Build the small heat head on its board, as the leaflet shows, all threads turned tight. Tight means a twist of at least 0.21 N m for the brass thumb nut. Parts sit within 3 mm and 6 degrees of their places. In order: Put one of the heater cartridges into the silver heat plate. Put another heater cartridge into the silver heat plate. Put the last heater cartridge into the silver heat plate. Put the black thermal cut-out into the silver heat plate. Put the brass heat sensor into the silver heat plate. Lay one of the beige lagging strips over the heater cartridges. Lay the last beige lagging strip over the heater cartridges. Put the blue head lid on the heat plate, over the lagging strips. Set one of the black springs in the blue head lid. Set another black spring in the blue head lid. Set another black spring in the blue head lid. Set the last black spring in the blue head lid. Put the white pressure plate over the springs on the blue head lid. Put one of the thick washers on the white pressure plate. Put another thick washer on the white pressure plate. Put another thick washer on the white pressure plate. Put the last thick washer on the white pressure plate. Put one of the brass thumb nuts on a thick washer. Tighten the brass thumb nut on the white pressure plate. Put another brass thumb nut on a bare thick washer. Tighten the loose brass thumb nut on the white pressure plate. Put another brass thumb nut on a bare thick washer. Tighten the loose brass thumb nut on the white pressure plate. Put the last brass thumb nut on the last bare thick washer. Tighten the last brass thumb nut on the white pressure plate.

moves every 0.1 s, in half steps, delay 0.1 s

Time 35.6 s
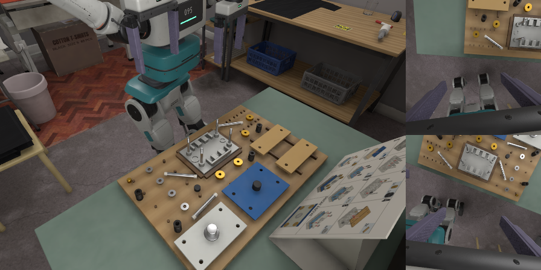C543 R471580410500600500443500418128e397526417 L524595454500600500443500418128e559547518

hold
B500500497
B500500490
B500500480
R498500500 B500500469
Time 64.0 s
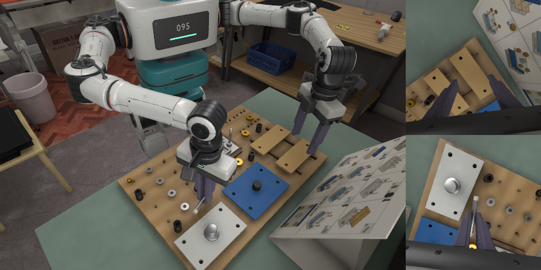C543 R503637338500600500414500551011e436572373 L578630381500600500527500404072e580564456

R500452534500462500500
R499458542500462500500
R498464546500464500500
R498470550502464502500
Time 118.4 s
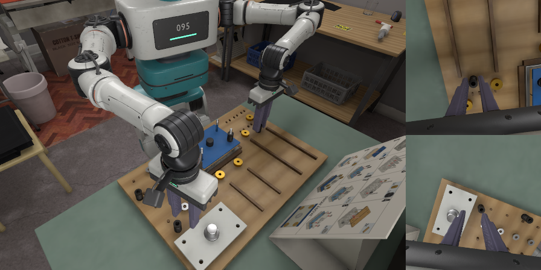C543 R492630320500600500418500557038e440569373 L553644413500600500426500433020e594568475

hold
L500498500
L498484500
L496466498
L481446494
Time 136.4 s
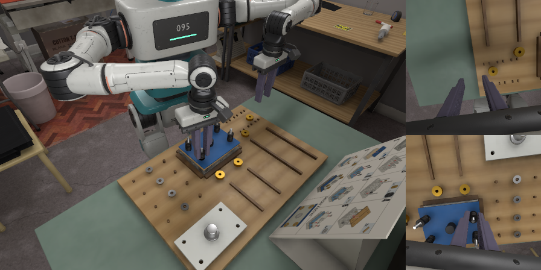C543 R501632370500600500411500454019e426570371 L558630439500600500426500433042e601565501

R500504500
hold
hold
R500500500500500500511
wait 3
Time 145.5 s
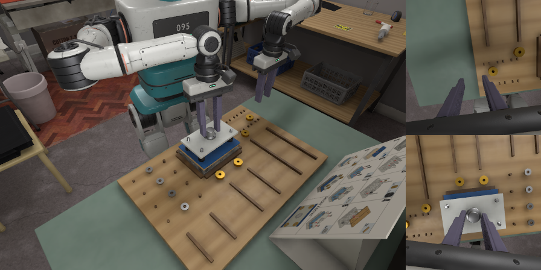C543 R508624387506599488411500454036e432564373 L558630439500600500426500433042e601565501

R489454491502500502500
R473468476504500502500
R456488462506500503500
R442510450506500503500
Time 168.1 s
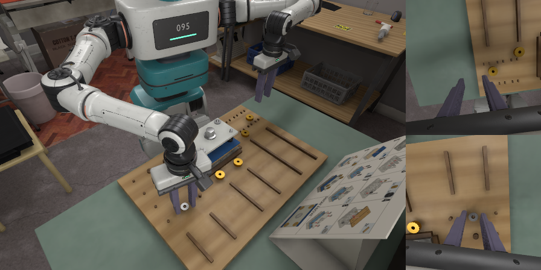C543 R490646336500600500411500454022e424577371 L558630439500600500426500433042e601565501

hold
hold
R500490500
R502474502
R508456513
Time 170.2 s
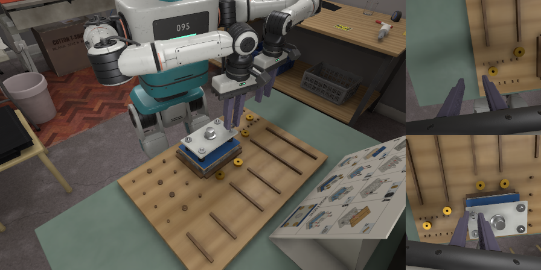C543 R524623392500600500411500454021e451564378 L558630439500600500426500433042e601565501

hold
hold
R500508500
R500516500
R498516498
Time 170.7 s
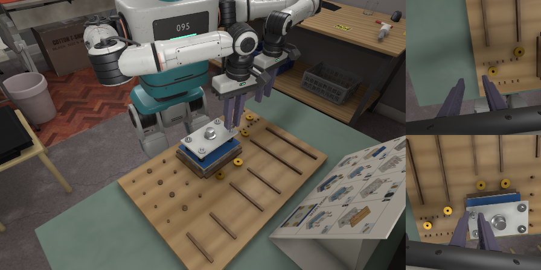C543 R524623392500600500411500454021e451564378 L558630439500600500426500433042e601565501

R498512498
R500514500
R500516500
R500512500
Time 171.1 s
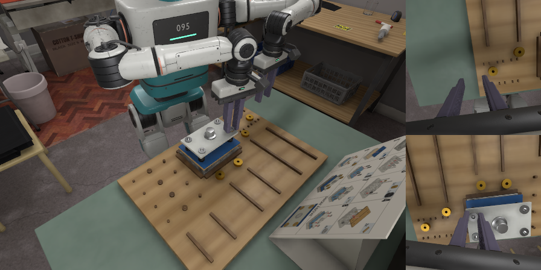C543 R524626392500600500411500454021e451566377 L558630439500600500426500433042e601565501

R500504500
hold
hold
R500500500500500500512
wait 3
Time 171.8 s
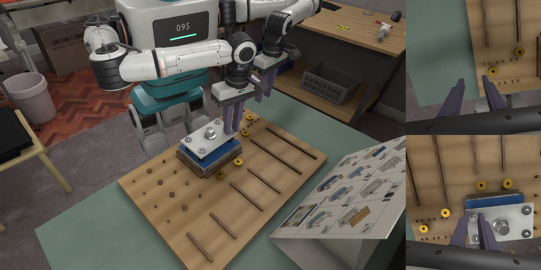C543 R524628392500600500411500454021e451567377 L558630439500600500426500433042e601565501

hold
hold
R500490500
R500474498
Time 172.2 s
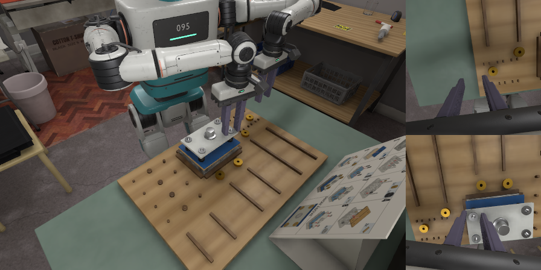C543 R524628392500600500411500454033e451567377 L558630439500600500426500433042e601565501

R503464488
R509464473
R516482456500500500510
R519514442
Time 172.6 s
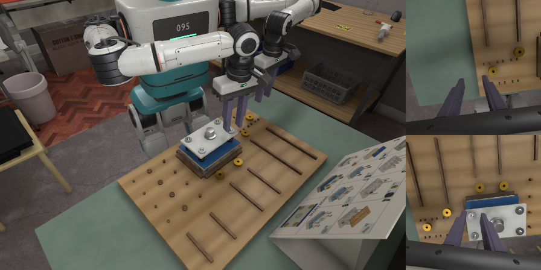C543 R524622390500600500411500454033e451564378 L558630439500600500426500433042e601565501

R518548440
R514570449
R512568465
R508554483
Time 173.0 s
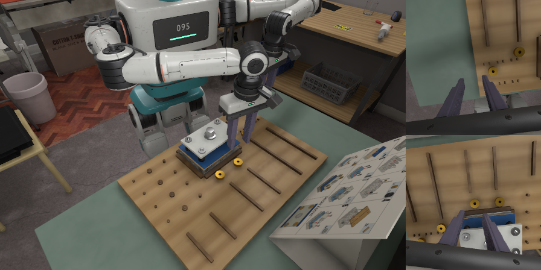C543 R529630376499600501411500454043e454568379 L558630439500600500426500433042e601565501

R503532492
R500514496
hold
hold
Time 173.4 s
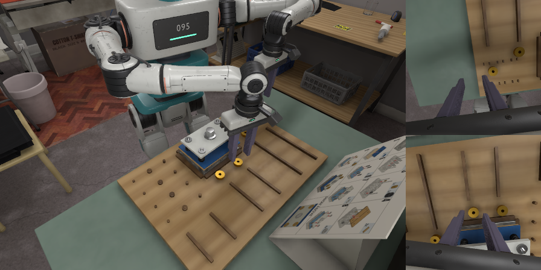C543 R530638374500600500411500454043e455572379 L558630439500600500426500433042e601565501

R500498500
hold
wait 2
R500498500
hold
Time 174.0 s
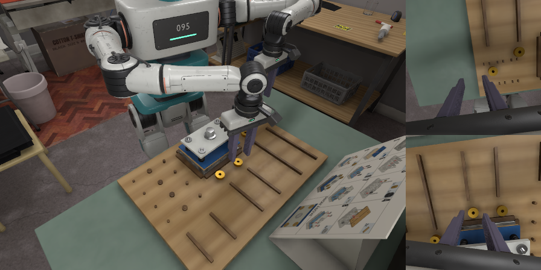C543 R530638374500600500411500454043e455572379 L558630439500600500426500433042e601565501

hold
hold
R500510500
R500522502
R500530500
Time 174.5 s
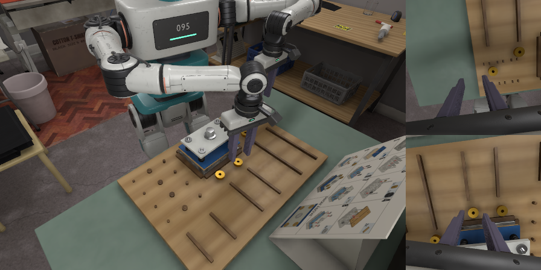C543 R530638374500600500411500454043e455573379 L558630439500600500426500433042e601565501

R500534500
R500528502
R500518500
R500510500
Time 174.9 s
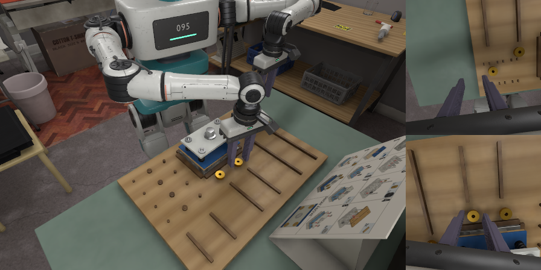C543 R530645374500600500411500454043e455576379 L558630439500600500426500433042e601565501

R500504500
hold
R500500500500500500480
hold
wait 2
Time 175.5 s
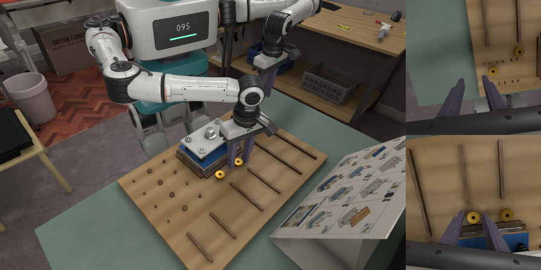C543 R530646374500600500411500454043e455577378 L558630439500600500426500433042e601565501

hold
hold
R500498500
R500486500
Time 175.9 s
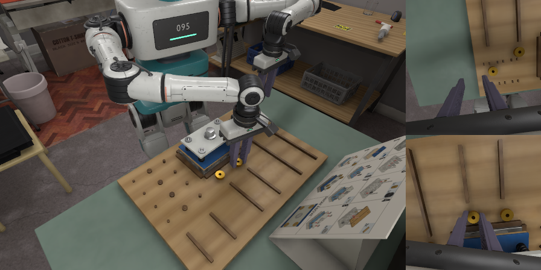C543 R530646374500600500411500454026e455577378 L558630439500600500426500433042e601565501

R500470500500496500500
R494450499500486500500
R486432498500476500500
R470426496500470500500
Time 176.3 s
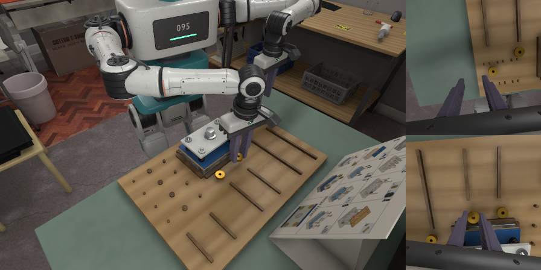C543 R529638374500600500415500448026e454573378 L558630439500600500426500433042e601565501

R452428494500470500500
R433442492500472500500
R421460490502470502500
R421478490502470502500
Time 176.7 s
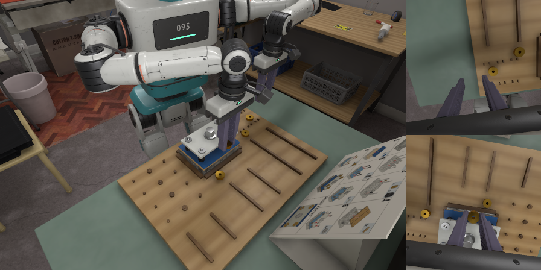C543 R519625373501600499427500432026e444566375 L558630439500600500426500433042e601565501

R427488491500472502500e433494488
R444494493500472502500e446494493
R462500495502470502500
R482502498502462502500
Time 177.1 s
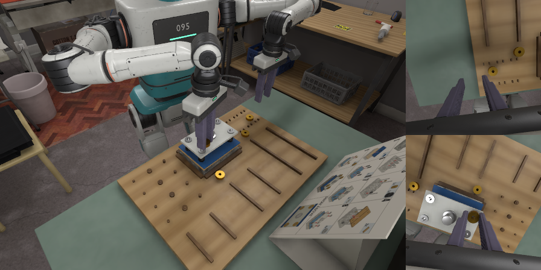C543 R503621371501600499444500417026e429565372 L558630439500600500426500433042e601565501

R496500500500458500500
R500500500500474500500
R500500500500492500500
hold
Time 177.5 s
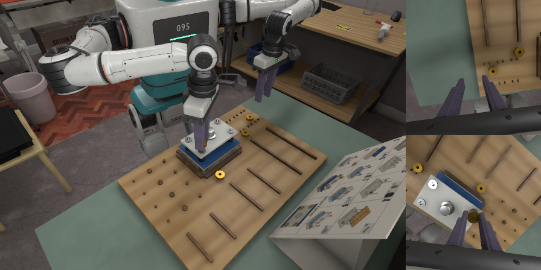C543 R501621371500600500468500405026e427566372 L558630439500600500426500433042e601565501

hold
hold
hold
R500502500
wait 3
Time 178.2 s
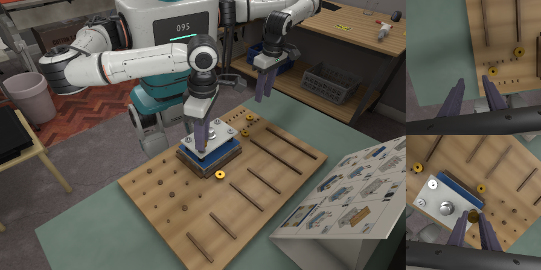C543 R501622371500600500468500405026e427566372 L558630439500600500426500433042e601565501

R500506500
R500512500
R500512500
R500508500
R500506500
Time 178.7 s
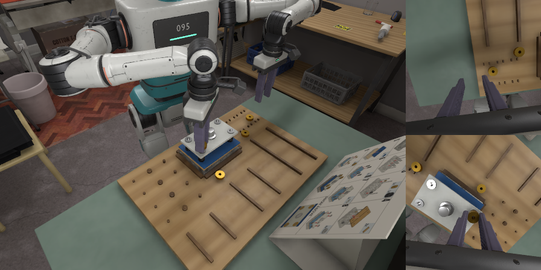C543 R501624371500600500468500405026e427567372 L558630439500600500426500433042e601565501

R500506500500508500500
R500504500498544500500
R500502500500584500500
R500502500500602500500
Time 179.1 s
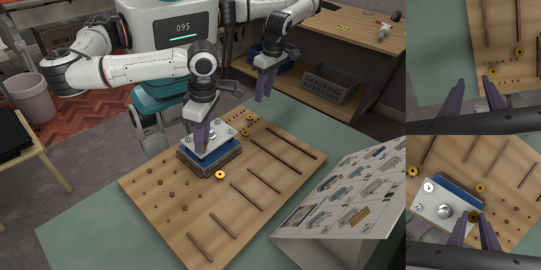C543 R501625371500600500454500411026e427567372 L558630439500600500426500433042e601565501

R500502500500606500500
R500502500500606500500e496488501
R500502500500606500500
R500502500500606500500
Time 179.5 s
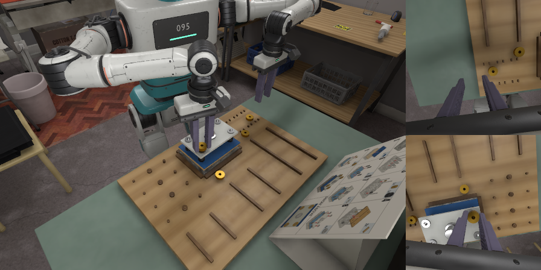C543 R501625371500600500408500461026e427566372 L558630439500600500426500433042e601565501

R500502500500606500500
R500502500500606498500
R500502500500606498500
R500502500500606500500
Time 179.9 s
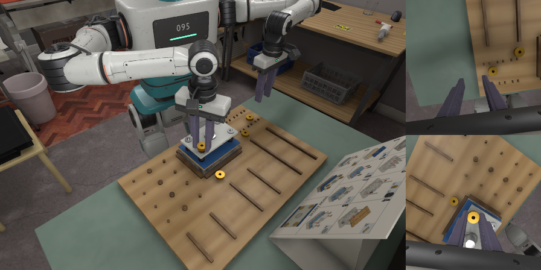C543 R501625371500600500413500549026e427565372 L558630439500600500426500433042e601565501

R500502500500606500500e500488502
R500502500500606498500
R498502500500606498500
R498502500502604500500
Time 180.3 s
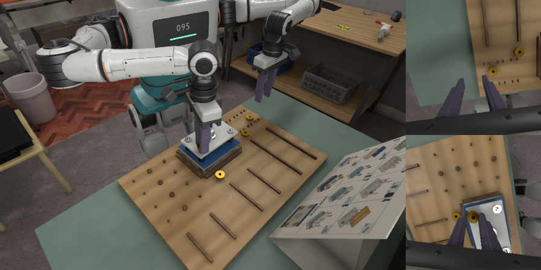C543 R501625371500600500476500597026e426563372 L558630439500600500426500433042e601565501

R498502500502604500500
R498502500500606500500e500488502
R500502500500606500500
R498502500500606500500
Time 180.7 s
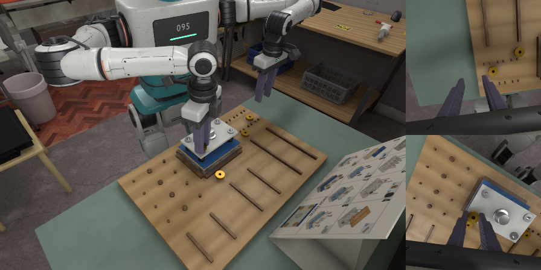C543 R501625371500600500544500590026e426561373 L558630439500600500426500433042e601565501

R498502500500606500500
R498502500502606500500
R500502500502606500500e500486504
R500502500500606500500
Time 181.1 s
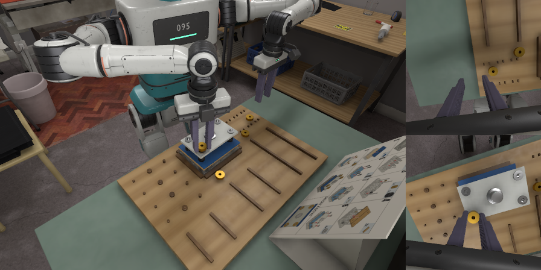C543 R501625371500600500598500520026e426559373 L558630439500600500426500433042e601565501

R500502500500606500500
R500502500500606500500
R500502500500606500500
R500502500500606500500
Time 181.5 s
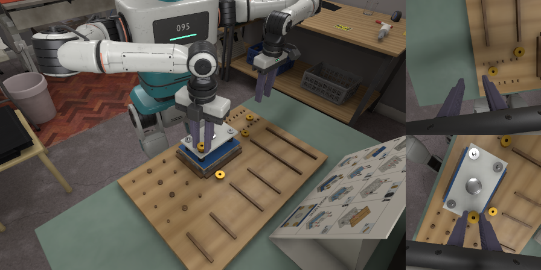C543 R501625371500600500582500442026e426556374 L558630439500600500426500433042e601565501

R500502500500598500500
R500502500500560500500
R500502500500520500500
hold
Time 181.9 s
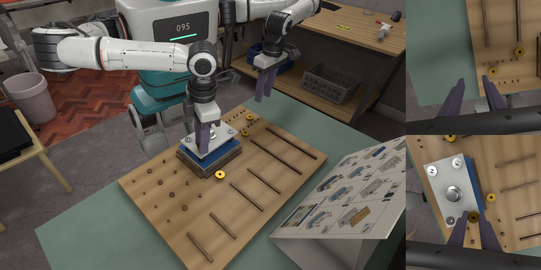C543 R501625371500600500529500404026e426554374 L558630439500600500426500433042e601565501

hold
R500502500500500500510
R500502500500500500508
hold
hold
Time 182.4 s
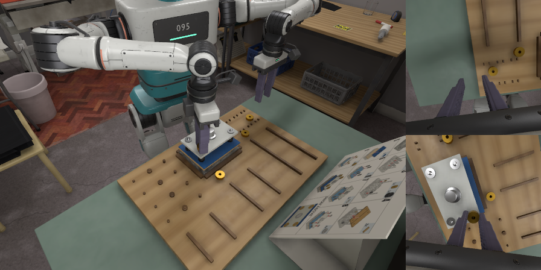C543 R501625371500600500527500404029e426554374 L558630439500600500426500433042e601565501

R500498500500474500500e500498500
R500498500500430500500
R500498500500400500500
R500500500500392500500
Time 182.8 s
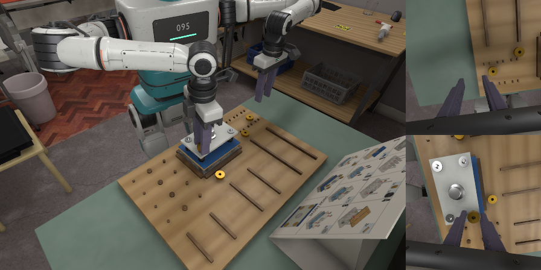C543 R501625371500600500550500413034e426555374 L558630439500600500426500433042e601565501

R500500500500392500500
R500500500500392500500
R502500500500392500500e502508498
R500500498500392500500
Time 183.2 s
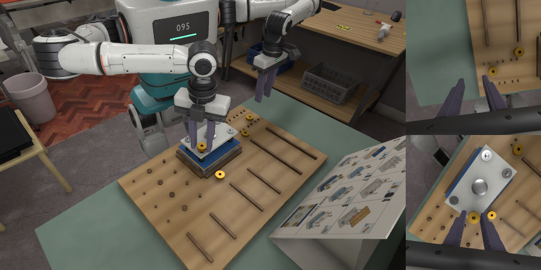C543 R501625371500600500595500468034e426558373 L558630439500600500426500433042e601565501

R500500498500392500500
R500500500500392500500
R500500500500392500500
R500500500500392500500e498502500
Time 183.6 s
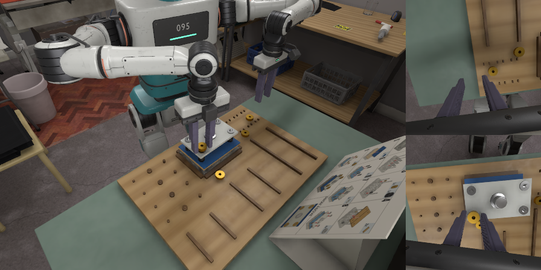C543 R501625371500600500582500557034e426560373 L558630439500600500426500433042e601565501

R500500500500392498500
R500500500500392498500
R500500500500392500500
R502500502500392500500
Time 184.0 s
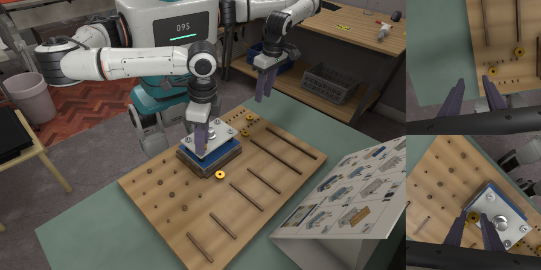C543 R501625371500600500523500597034e426562372 L558630439500600500426500433042e601565501

R500500500498392500500
R498502500498392500500
R500500500500392500500
R502500500500392500500e500500500
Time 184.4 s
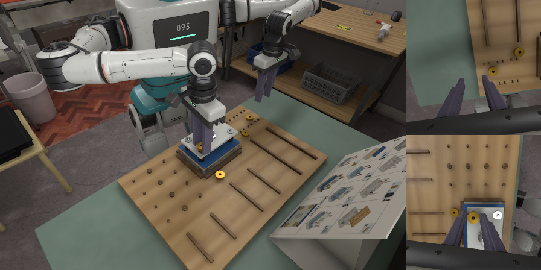C543 R501625371500600500444501583034e426564372 L558630439500600500426500433042e601565501

R500500500500392502500
R500500500500392502500
R500500500500392500500
R500500500500392500500
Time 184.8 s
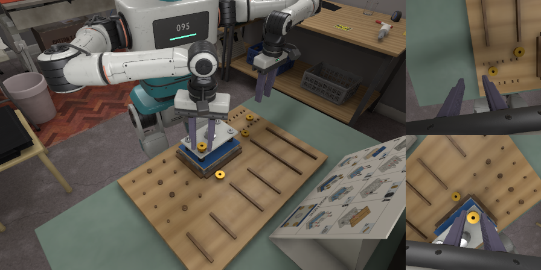C543 R501625371500600500401500515034e427565372 L558630439500600500426500433042e601565501

R500500500500392500500
R500500500500392500500
R500502500500392500500
R500500500500392500500
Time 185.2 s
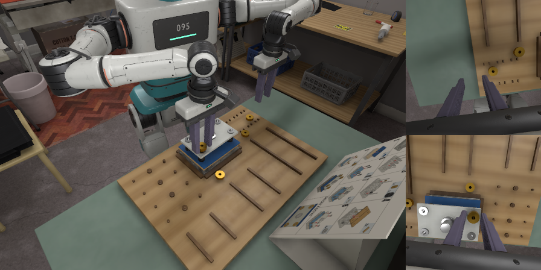C543 R501625371500600500429500429034e427567372 L558630439500600500426500433042e601565501

R500500500498418500500
R500500500498462500500
R500500500500490500500
hold
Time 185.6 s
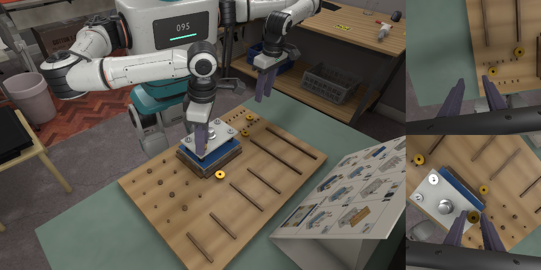C543 R501625371500600500480500402034e427569371 L558630439500600500426500433042e601565501

R500500500500500500488
hold
hold
hold
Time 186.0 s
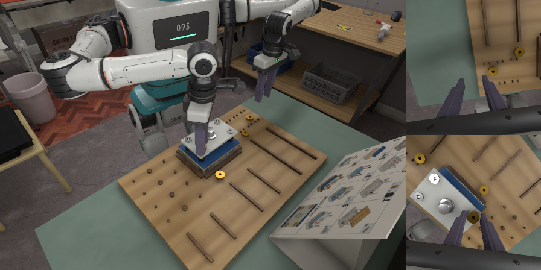C543 R501625371500600500481500402033e427569371 L558630439500600500426500433042e601565501

hold
hold
R500500500500526500500e498488502
R500500500500570500500
R500500500500600500500
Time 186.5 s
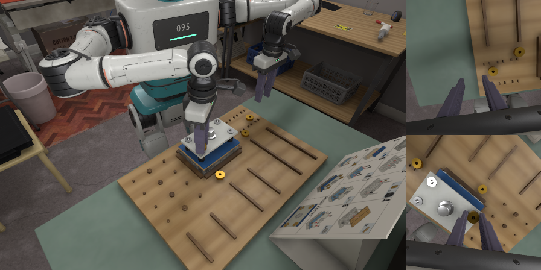C543 R501625371500600500466500406027e427568372 L558630439500600500426500433042e601565501

R500500500500608500500
R500500500500608500500
R500500500500608500500
R500500500500610500500
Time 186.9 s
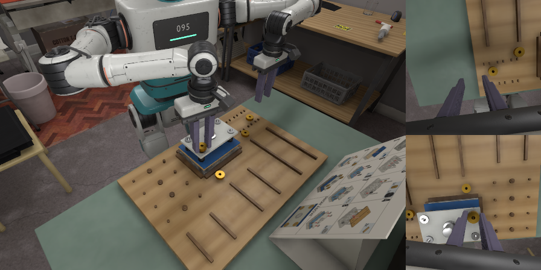C543 R501625371500600500412500452027e427566372 L558630439500600500426500433042e601565501

R500500500500610500500
R500500500500608500500
R500500500500608498500e494486501
R500500500500610498500
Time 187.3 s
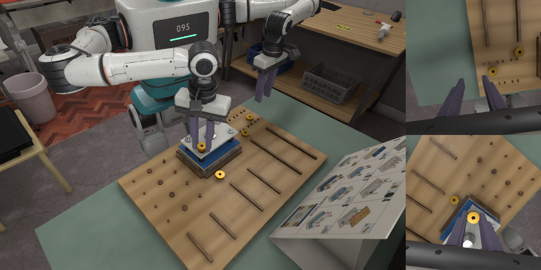C543 R501625371500600500409500542027e427566372 L558630439500600500426500433042e601565501

R500500500500610500500
R500500500500608500500
R500500500500608500500
R500500500500610500500
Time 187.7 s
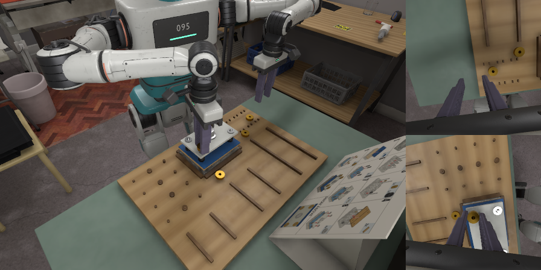C543 R501625371500600500461500592027e427563372 L558630439500600500426500433042e601565501

R500500500500610498500
R500500500500608498500
R500500500500608500500e500488502
R500500500500610500500
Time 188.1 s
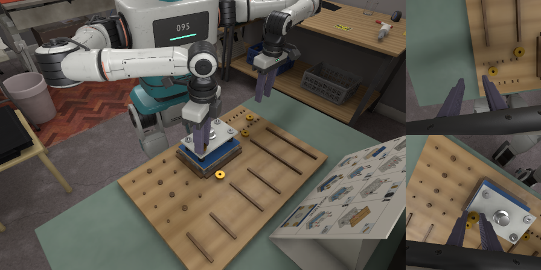C543 R501625371500600500551500586027e426562372 L558630439500600500426500433042e601565501

R500500500500610500500
R500500500502608500500e500484504
R500500500500608500500
R500500500500610500500
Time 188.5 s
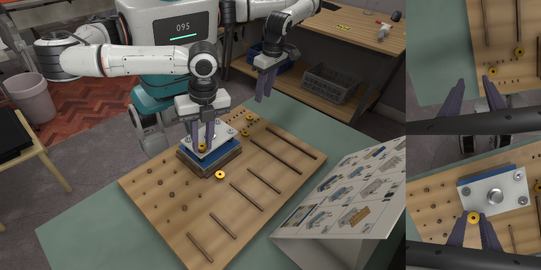C543 R501625371500600500598500520027e426559373 L558630439500600500426500433042e601565501

R500500500500608500500
R500500500500608500500
R500500500500610500500
R500500500500610500500
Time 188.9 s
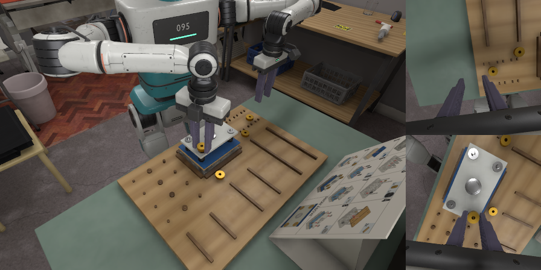C543 R501625371500600500581500441027e426557374 L558630439500600500426500433042e601565501

R500500500500608500500
R500500500500584500500
R500500500500540500500
hold
